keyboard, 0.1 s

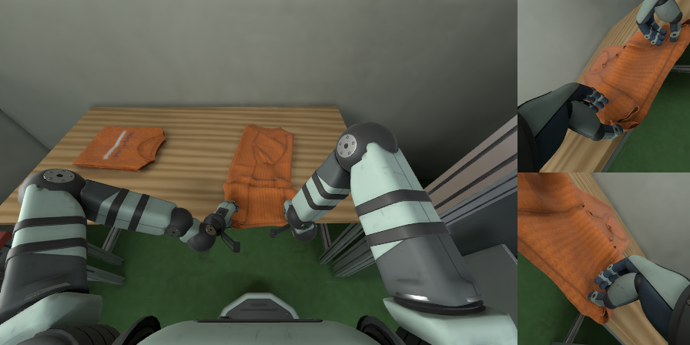R 109 673 321, 0 99 13, -3 -13 99, 15, tips 12 21 105, 18 48 106, 3 48 106, -11 50 102. L -92 631 290, 7 98 19, -27 21 -94, 44, tips 13 -11 104, 18 -68 105, 4 -68 105, -11 -68 102. Base. Head 0 52. Camera 689, 0 79 62, 100 0 0

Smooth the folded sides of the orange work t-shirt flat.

R> w1 x15 index 0 -2 0 middle 0 -2 0 ring 0 -2 0 L> x1
